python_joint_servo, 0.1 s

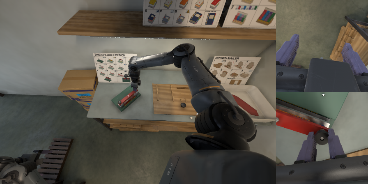R joints 87 58 -111 84 -66 1 -84, 490 -434 113, 0 0 -100, 35 -94 0, 27. L joints 34 6 -4 74 22 -110 14, 604 303 151, 0 0 -100, 58 -82 0, 94. Torso joints 571. Base. Camera 200 -57 810, 31 -44 -85, -82 -57 0
right.servo_j([1.518, 1.018, -1.934, 1.469, -1.160, 0.013, -1.473])
right.gripper.move(0.027)
left.servo_j([0.601, 0.110, -0.064, 1.294, 0.378, -1.915, 0.247])
left.gripper.move(0.094)
torso.move(0.571)
base.move(0.000, 0.000, 0.000)

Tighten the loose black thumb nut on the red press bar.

right.servo_j([1.460, 1.027, -1.844, 1.464, -1.197, -0.019, -0.977])
right.gripper.move(0.023)
